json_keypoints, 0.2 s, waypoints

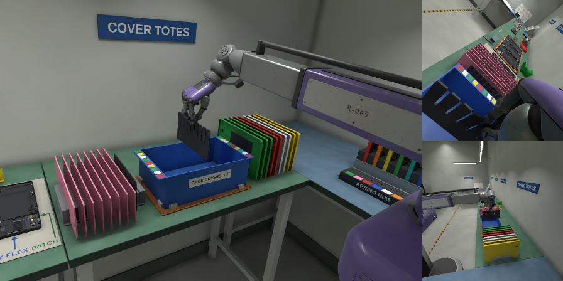R 736 104 231, 12 1 -99, 2 100 1, 0, tips 14 41 122, 23 54 121, 6 54 122, -8 29 64, -17 31 56. Base. Camera -21 591 539, 74 -55 -38, -57 -82 9
{"arm": {"points": [721.0, 103.1, 349.7, 735.7, 93.8, 230.6, 736.0, 113.8, 230.7], "thumb": [14.4, 41.0, 121.7], "index": [22.9, 54.0, 120.9], "middle": [5.9, 54.2, 122.4], "ring": [-8.1, 28.5, 64.2], "little": [-17.1, 31.4, 56.1]}, "base": [0.0, 0.0, 0.000]}

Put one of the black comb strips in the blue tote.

{"arm": {"points": [714.2, 37.2, 347.7, 728.5, 27.1, 228.6, 728.9, 47.1, 228.6], "thumb": [15.8, 56.0, 115.5], "index": [22.3, 48.2, 119.2], "middle": [5.3, 47.0, 118.9], "ring": [-8.3, 28.7, 62.6], "little": [-16.7, 31.4, 56.9]}, "base": [0.1, -0.1, 0.000]}
